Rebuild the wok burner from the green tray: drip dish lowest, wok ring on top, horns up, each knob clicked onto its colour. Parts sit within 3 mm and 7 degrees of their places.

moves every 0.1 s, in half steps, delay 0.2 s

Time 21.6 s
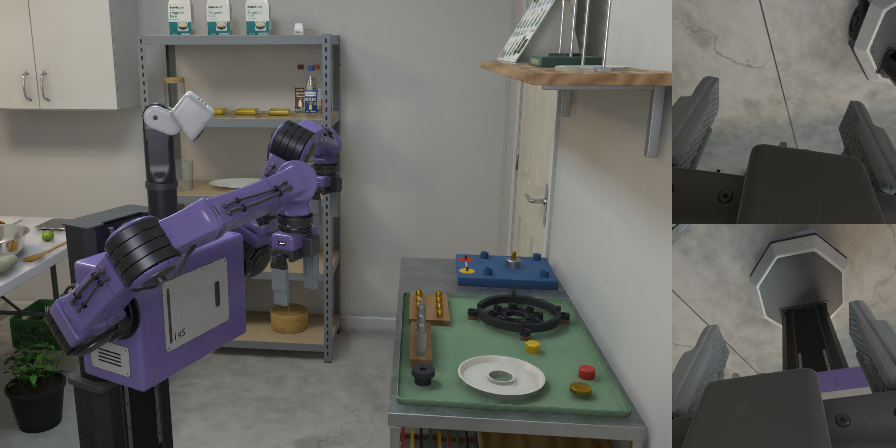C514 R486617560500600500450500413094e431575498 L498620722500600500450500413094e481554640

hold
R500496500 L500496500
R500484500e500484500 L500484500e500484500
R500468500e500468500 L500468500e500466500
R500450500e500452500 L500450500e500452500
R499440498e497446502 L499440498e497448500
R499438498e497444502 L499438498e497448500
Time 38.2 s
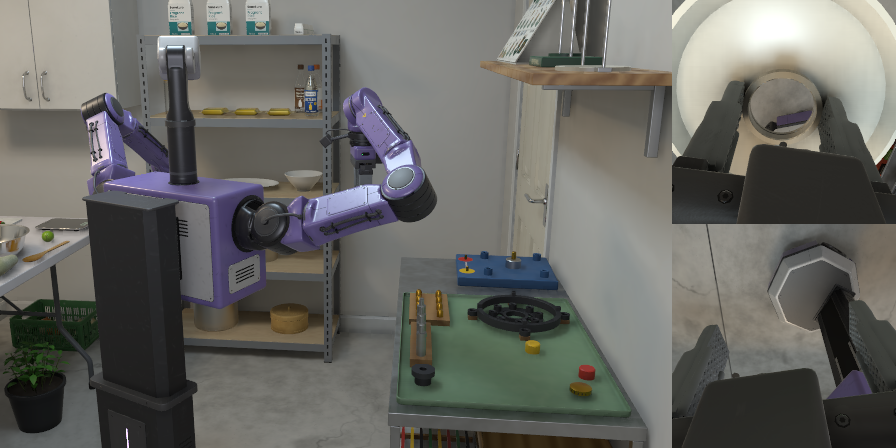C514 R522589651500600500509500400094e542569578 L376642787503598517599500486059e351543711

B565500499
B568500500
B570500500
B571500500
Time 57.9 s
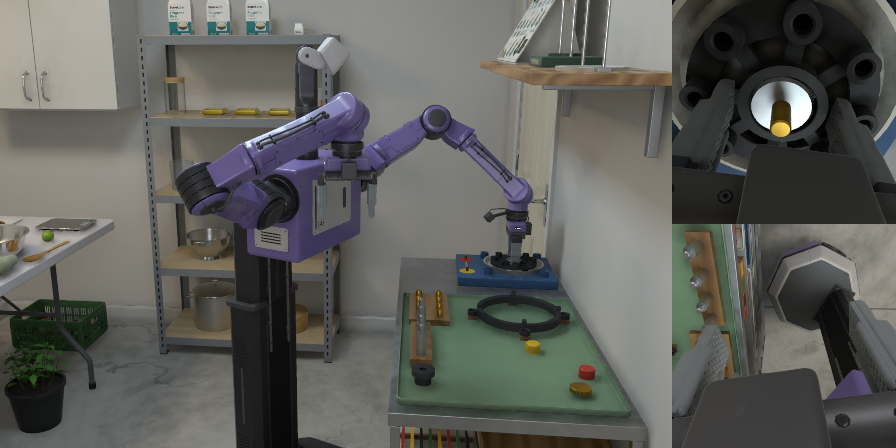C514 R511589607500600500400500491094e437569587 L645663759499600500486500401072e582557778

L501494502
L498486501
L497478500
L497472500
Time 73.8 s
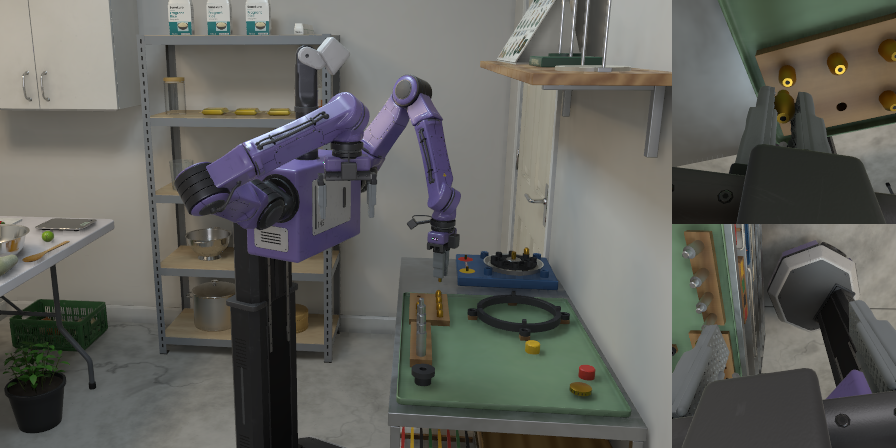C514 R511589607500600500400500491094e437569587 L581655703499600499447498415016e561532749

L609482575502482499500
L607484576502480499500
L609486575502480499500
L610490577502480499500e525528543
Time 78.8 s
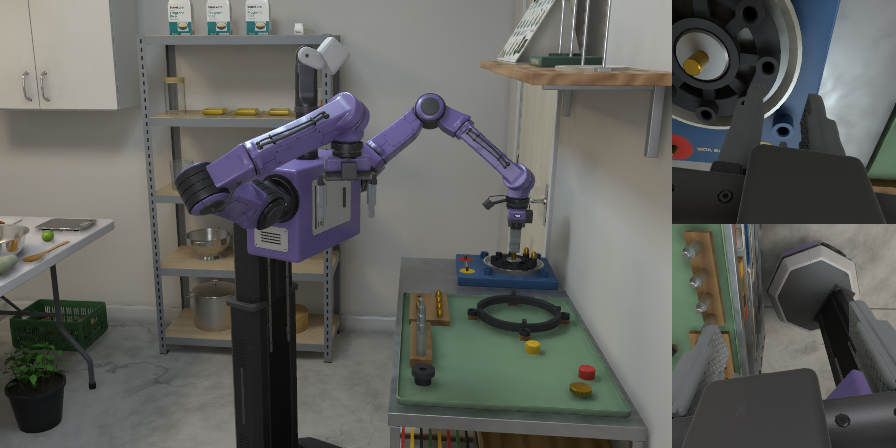C514 R511589607500600500400500491094e437569587 L638649739500600500477500403031e577547772

L399500419500516503500e472468471
L399504419501518502500e474470462
L399508419501518502500
L399508419500518500500
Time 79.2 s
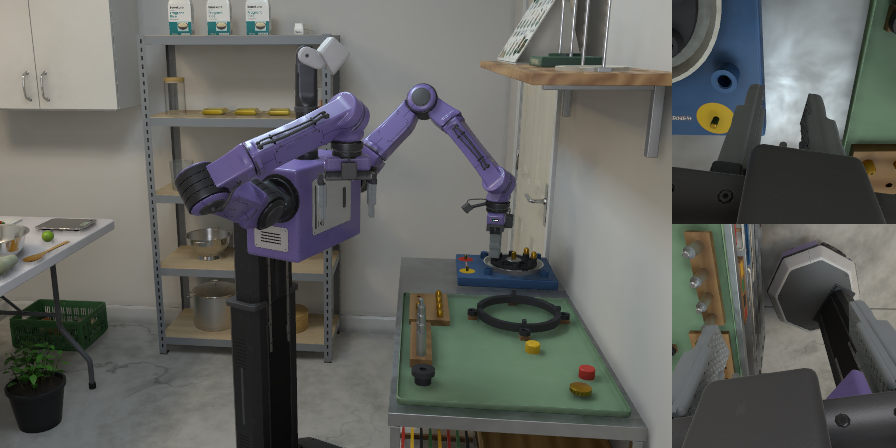C514 R511589607500600500400500491094e437569587 L620649725500600500468500405031e571540767

L399512419498518501500
L400514421498516501500
L402518420498516501500
L402520420498516501500e482494437
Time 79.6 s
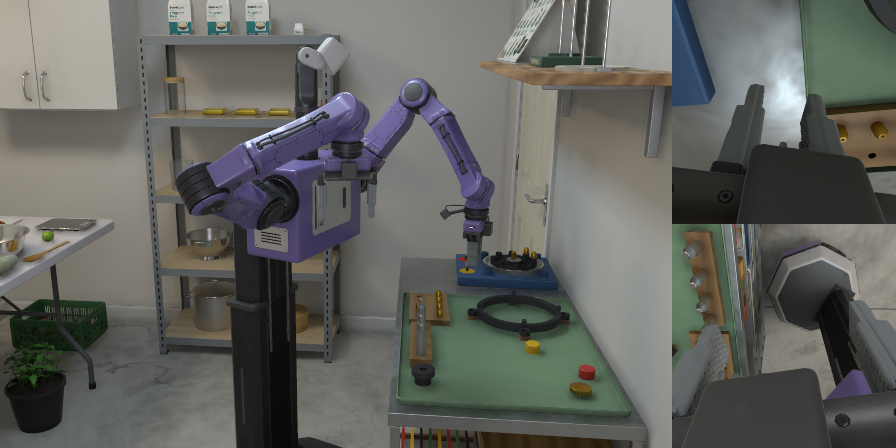C514 R511589607500600500400500491094e437569587 L602650711500600500457500410031e566535758

L401522418498516501500e482498432
L402524420498516501500e481502428
L403526421498514501500e476506424
L406528425498512501500e475512422
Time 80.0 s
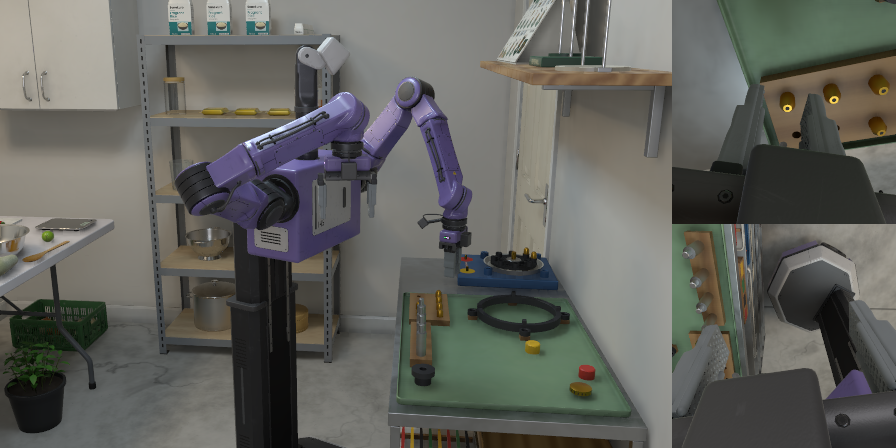C514 R511589607500600500400500491094e437569587 L584654696500600500449500414031e562533746

L415528430498510501500
L429526440498510501500
L446520455
L464514469498504501500
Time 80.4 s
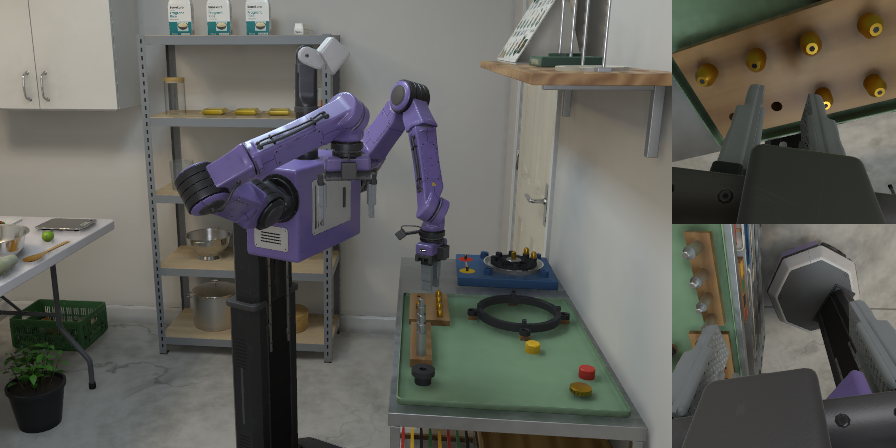C514 R511589607500600500400500491094e437569587 L568659684500600500442500418031e557535732

L479506483
L490504492
hold
hold
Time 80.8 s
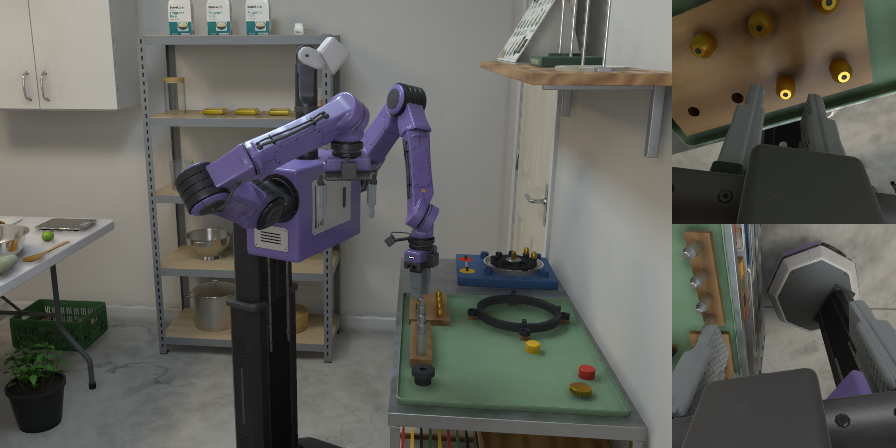C514 R511589607500600500400500491094e437569587 L561661678500600500440500420031e554537725

L500500500
hold
L498510501
L498530501502500499500
L500544503
L500542500
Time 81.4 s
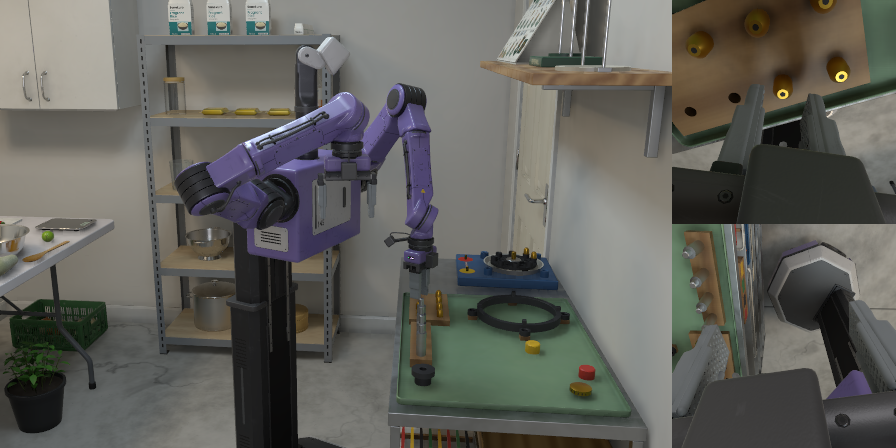C514 R511589607500600500400500491094e437569587 L561662678500600499440500420031e554537724

L500530500
L500516500
hold
hold
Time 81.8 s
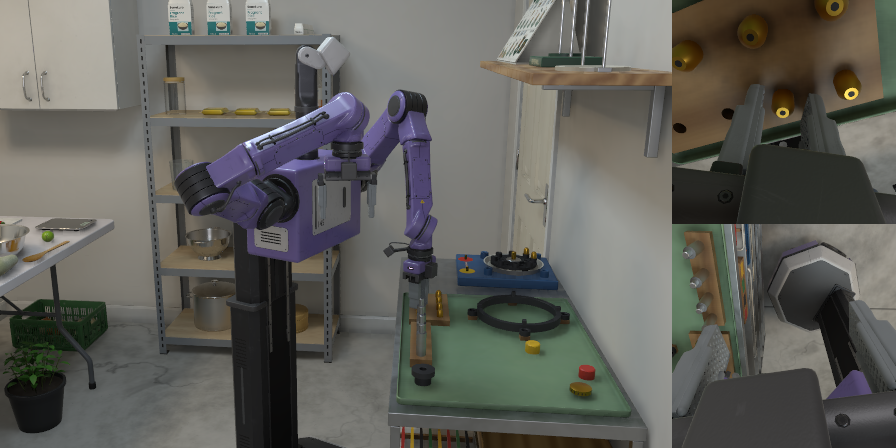C514 R511589607500600500400500491094e437569587 L561669678500600500440501420031e554541719

hold
L500500500501500502469
hold
hold
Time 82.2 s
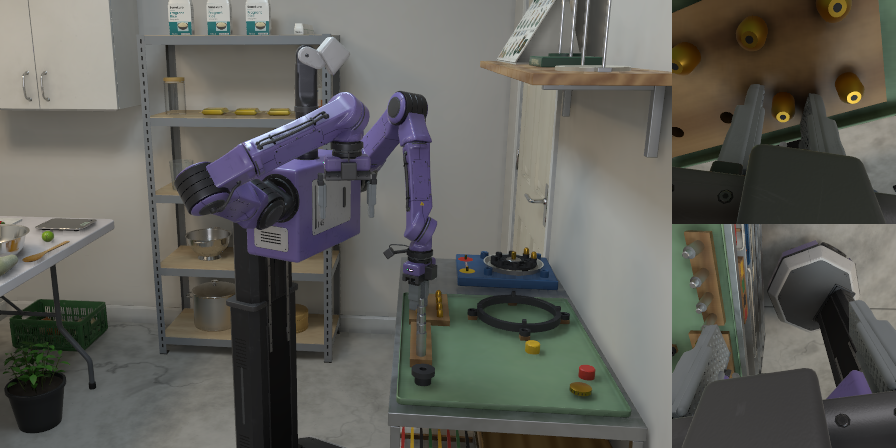C514 R511589607500600500400500491094e437569587 L561670678500600500440500420031e554541718

hold
L500496500
L500488500
L500478500
L501468502
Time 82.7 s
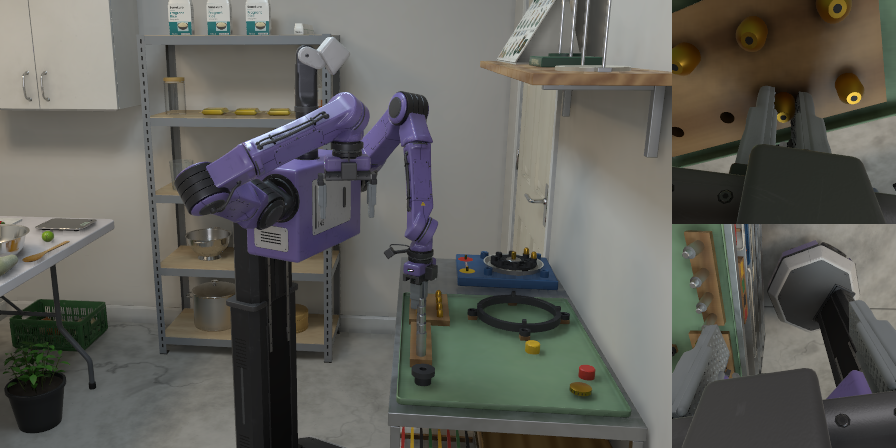C514 R511589607500600500400500491094e437569587 L561670678500600501440500420016e555541718

L507462510
L519456521500498500500
L537454542500494500500
L558454565500492500500
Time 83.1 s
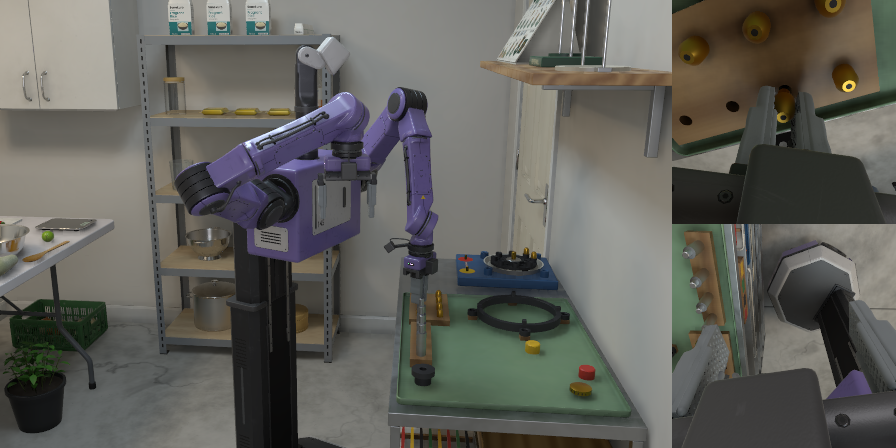C514 R511589607500600500400500491094e437569587 L561665679500600501440500420016e554538722

L573460583500488500500e525476592
L583470593500488500500
L586478598502486499500
L586482598502484499500
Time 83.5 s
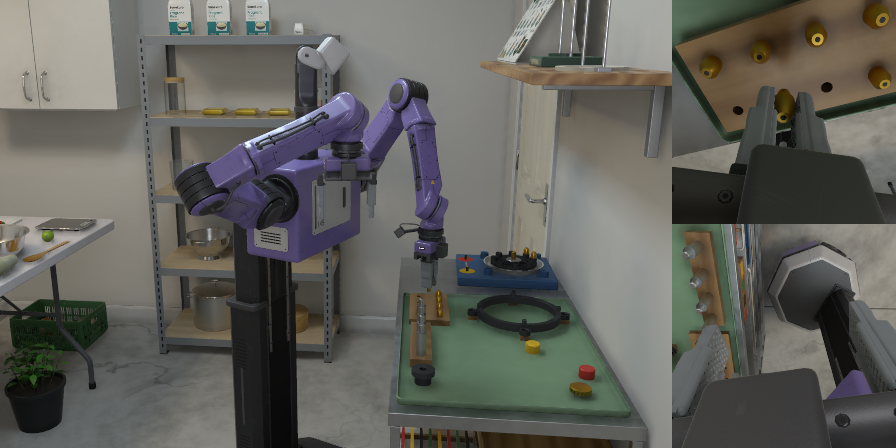C514 R511589607500600500400500491094e437569587 L570657688500600500444500417016e557533735

L586484598502484499500
L588484597502484499500
L589484599502484499500e515508580
L590484601502482499500
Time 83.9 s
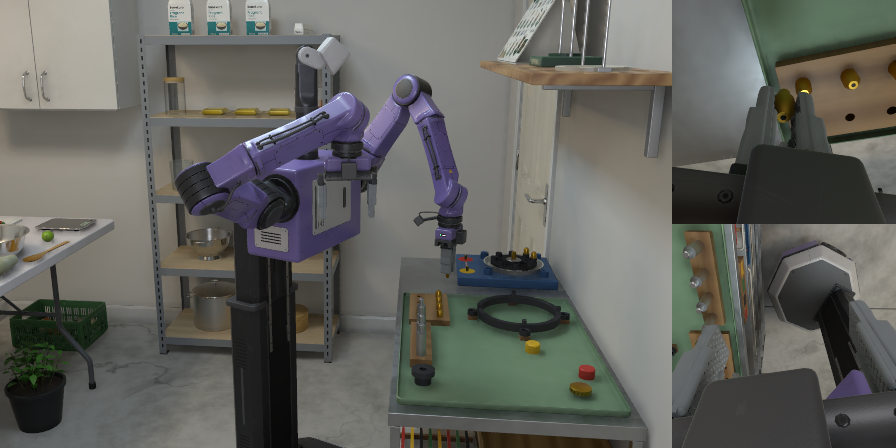C514 R511589607500600500400500491094e437569587 L586653706500600500452500412016e561532751

L588486602502482499500
L589488599502482499500
L589490599502482499500
L589490599502482499500e513524554
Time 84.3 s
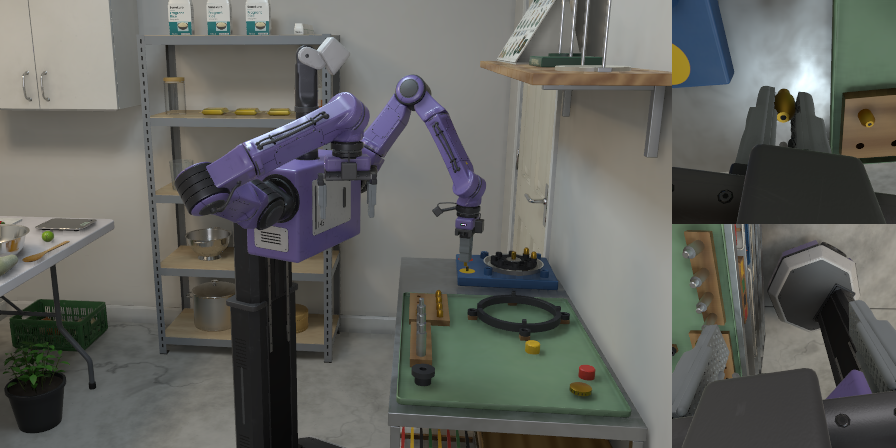C514 R511589607500600500400500491094e437569587 L601650723499600500461499408016e563533766

L590492601502482499500e515526553
L590492601502484499500e517530549
L591490602502484499500e519532541
L590490601502484499500e521534537
